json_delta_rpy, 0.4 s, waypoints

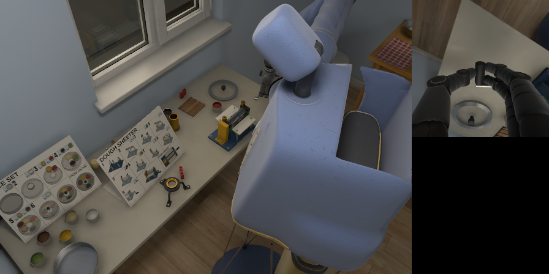R 264 -880 88, 2 -4 -100, -5 100 -4, 15, tips 0 -20 176, 15 17 178, -15 17 178. Base. Camera 46 692 1523, 23 -60 -77, -94 -35 0

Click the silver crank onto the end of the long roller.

{"arm": {"position": {"x": 28.6, "y": 29.2, "z": 19.1}, "rotation": {"roll": -1.8, "pitch": 0.8, "yaw": 24.7}, "grip": 0.00, "thumb": {"thumb_x": 0.0, "thumb_y": 25.4, "thumb_z": -11.6}, "index": {"index_x": 0.0, "index_y": -21.0, "index_z": -9.2}, "middle": {"middle_x": 0.0, "middle_y": -18.8, "middle_z": -7.7}}}
